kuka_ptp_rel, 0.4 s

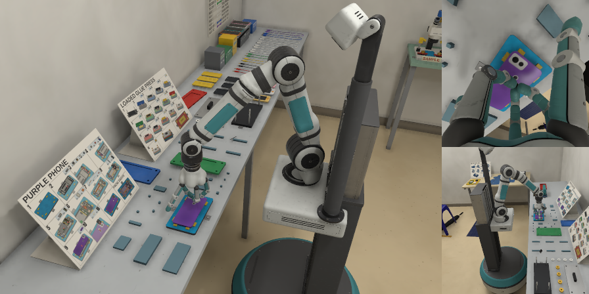R joints -25 12 125 0 43 -137, 436 172 45, 0 -1 -100, -95 31 0, 5, tips 0 -10 132, 104 -34 137, 7 9 133, -7 9 133, -106 -34 135. Torso joints 521. Base. Camera 33 1184 1033, 23 -79 -57, -96 -29 1

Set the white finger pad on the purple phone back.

PTP_REL {A1 -0.29, A2 0.50, A3 0.25, A4 0.06, A5 -0.65, A6 -0.13}
GRIP(1.7)
